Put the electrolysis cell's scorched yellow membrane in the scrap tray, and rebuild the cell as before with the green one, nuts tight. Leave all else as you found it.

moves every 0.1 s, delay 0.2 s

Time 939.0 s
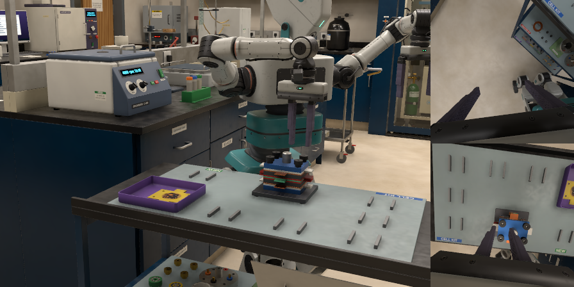C515 R564595602500600500407500536037e502532645 L683575707500600500408500461128e688519781

R503499506500443500500
R503500506500443500500
R503500506500443500500e499503499
R503500505500443500500e500502499
R503500505500443500500e500504498
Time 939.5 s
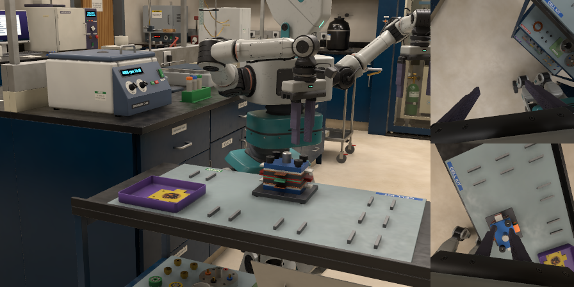C515 R565594605500600500424500435037e502536644 L683575707500600500408500461128e688519781

R502501506500443500500e499505498
R502501506500443500500
R503501506500444500500
R503502506500444500500
R503502506500443500500
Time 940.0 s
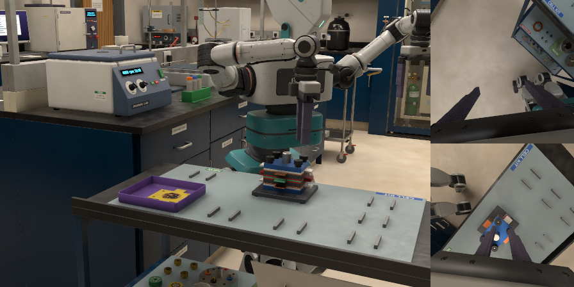C515 R567594608500600500522500402037e501538643 L683575707500600500408500461128e688519781

R502503505500443501500e502504498
R502504505500443501500e501503499
R502505504500443500500e500505498
R501505503501444500500e500507498
R501506502500448500500e500507498
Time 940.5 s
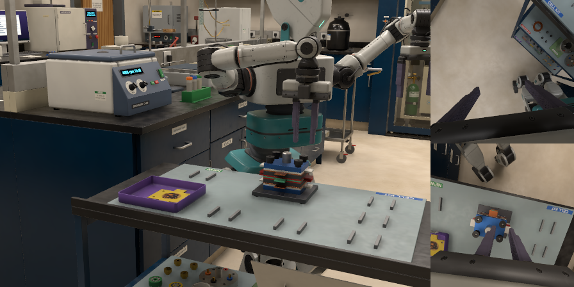C515 R568595611500600500596500473037e501541642 L683575707500600500408500461128e688519781

R501511501500465500500
R500513500500484500500
R500509499
hold
R500500500500500500500
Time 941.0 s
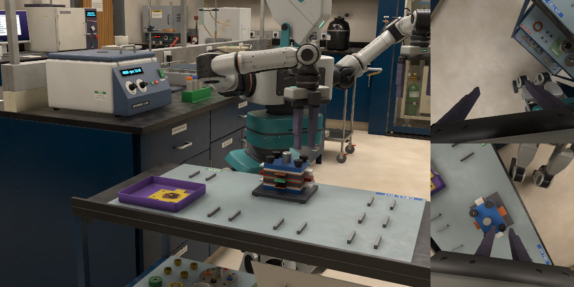C515 R569600612500600500589500546037e500545641 L683575707500600500408500461128e688519781

hold
hold
R500509500
R499518500
R499519500
R500514500
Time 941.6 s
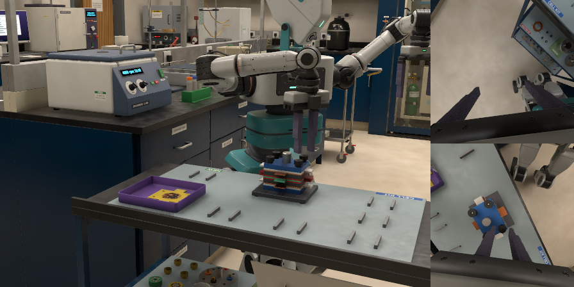C515 R569604612500600500588500547037e500546641 L683575707500600500408500461128e688519781

R501507500
hold
hold
R500500501500500500477
hold
R500500500
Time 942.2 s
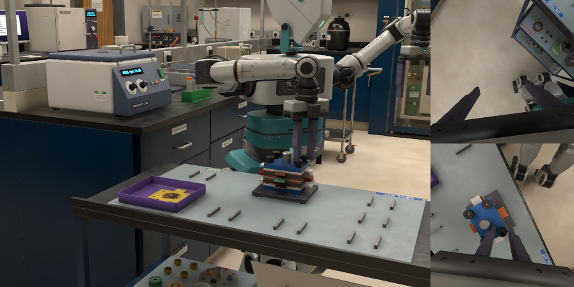C515 R569609612500600500588500547037e499549640 L683575707500600500408500461128e688519781

hold
hold
hold
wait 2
R500500500500525500500
R500500500500550500500
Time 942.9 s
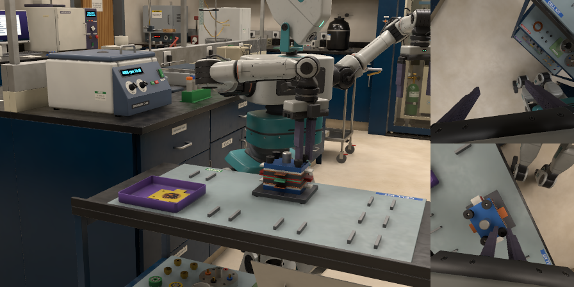C515 R569609612500600500588500547024e499549640 L683575707500600500408500461128e688519781

R500500500500558500500e501493501
R500500500500559500500
R500500500500560500500
R500500500500560500500
R500500500500560500500e499494502
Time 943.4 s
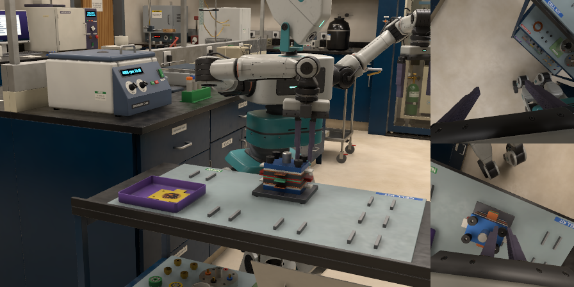C515 R569609612500600500598500479024e499547641 L683575707500600500408500461128e688519781

R500500500500560500500
R500500500500560500500
R500500500500560500500
R499500500500560500500e500493502
R499500500500560500500
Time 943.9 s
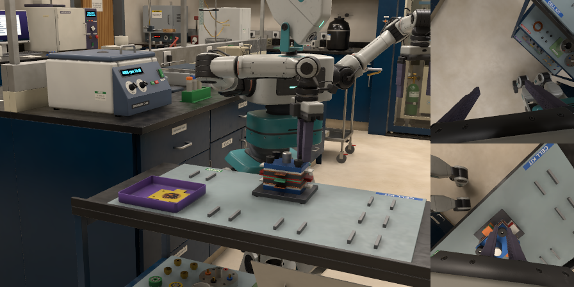C515 R569609612500600500513500401024e500545641 L683575707500600500408500461128e688519781

R500500500500560500500
R500500500500561500500
R500500500499561500500e501492502
R500500500499561500500
R500500500500561500500
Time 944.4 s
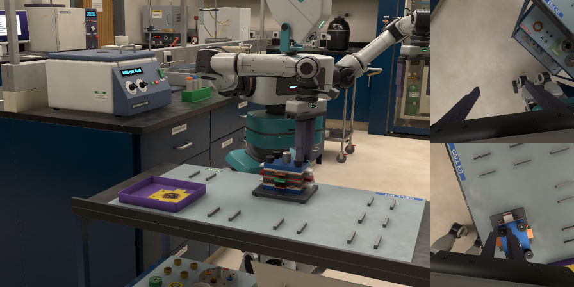C515 R569609612500600500417500445024e500542642 L683575707500600500408500461128e688519781

R500501500500560500500
R500501500500560500500e501491503
R500500500500561500500
R500500500500561500500
R500500500500557500500
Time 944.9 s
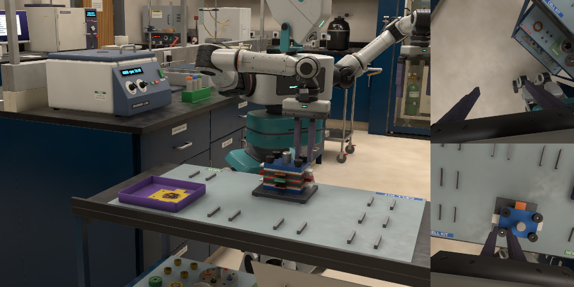C515 R569609612500600500414500551024e500538643 L683575707500600500408500461128e688519781

R500500500500536500500
R499500500500514500500
hold
hold
R500500500500505500500
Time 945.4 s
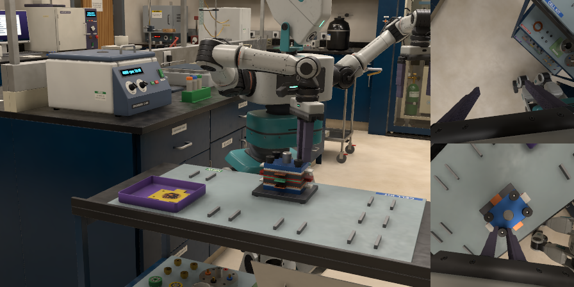C515 R569609612500600500474500596023e501535644 L683575707500600500408500461128e688519781

R500500500500510500500
R500500500500508500500
hold
hold
R500500500500501500511
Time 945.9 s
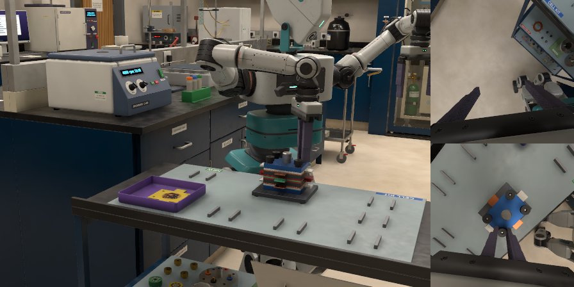C515 R569609612500600500483500599023e501535644 L683575707500600500408500461128e688519781

hold
hold
hold
R500499500500500500503
R500492500500499500500
R500484500500494500500
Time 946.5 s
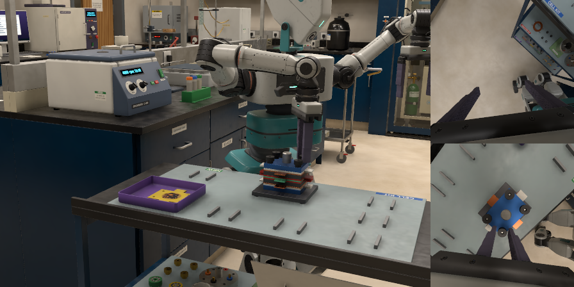C515 R569609612500600500484500599033e501535644 L683575707500600500408500461128e688519781

R500484500500476500500e500494503
R500487500500457500500
R499489501500448500500
R498490501500445500500
R496489501500443500500
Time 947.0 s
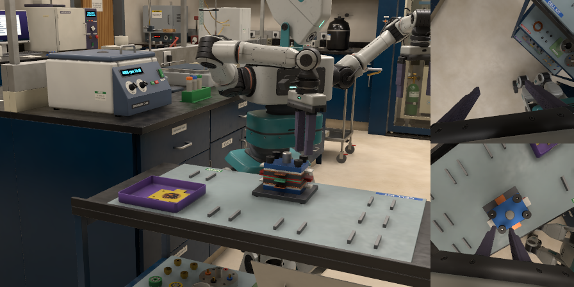C515 R569602612500600500451500587036e501533645 L683575707500600500408500461128e688519781

R495490502500443500500
R494491503500444500500e494501501
R493492504500444500500
R492493504500443500500
R491496504500443500500
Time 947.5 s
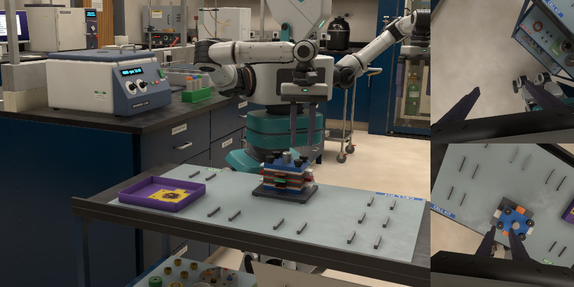C515 R566597613500600500400500500036e498536644 L683575707500600500408500461128e688519781

R490498505500444501500
R490499505500444500500
R489499505500444500500e489505502
R489500505500443500500e489504503
R490501505500443500500e490505502
